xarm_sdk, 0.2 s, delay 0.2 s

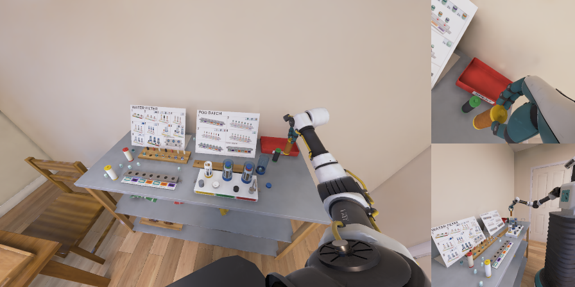R 486 -656 232, -1 0 -100, 81 -59 -1, 27, tips 15 25 124, 24 67 126, 7 67 125, -10 43 56, -22 42 51. Base. Head -22 40. Camera 70 -39 723, 71 -29 -64, -38 -93 0
arm.set_servo_cartesian([485.5, -656.0, 232.1, -179.7, 0.1, 54.2])
arm.set_gripper_position(235)
arm.move_thumb(15.5, 25.1, 124.2)
arm.move_index(23.8, 66.7, 125.5)
arm.move_middle(6.6, 66.6, 125.5)
arm.move_ring(-9.8, 43.1, 55.6)
arm.move_little(-22.0, 41.5, 51.0)
base.move(0.0, 0.0, 0.0)
head.move(-22.1, 40.0)

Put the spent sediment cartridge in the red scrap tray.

arm.set_servo_cartesian([485.6, -655.3, 232.7, -179.7, 0.1, 54.2])
arm.set_gripper_position(107)
arm.move_thumb(16.5, 43.0, 119.2)
arm.move_index(22.3, 57.7, 123.3)
arm.move_middle(6.3, 57.6, 122.4)
arm.move_ring(-9.9, 42.6, 55.7)
arm.move_little(-21.6, 41.4, 51.2)
base.move(-18.3, -73.6, 3.9)
head.move(-22.2, 40.0)
